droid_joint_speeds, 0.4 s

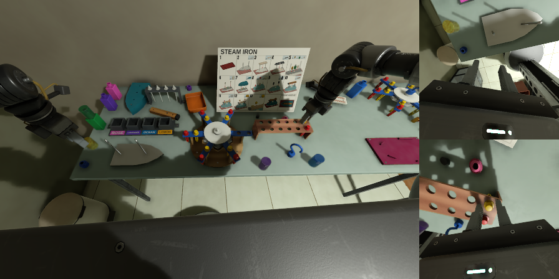R joints 100 50 -124 81 -65 10 -86, 545 -477 902, 1 0 -100, 45 -89 0, 30. L joints 126 59 -126 126 -77 12 -56, 409 399 1033, 0 0 -100, -48 -87 0, 44. Torso joints 765. Base. Camera 120 -5 1447, 54 -4 -84, -7 -100 0

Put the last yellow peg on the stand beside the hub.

[0.00, 0.00, 0.00, -0.01, 0.00, 0.00, 0.00, 0.92, 0.00, 0.00, 0.00, 0.00, 0.00, 0.00, 0.00, 0.60, 0.000, 0.000, 0.000, 0.000]
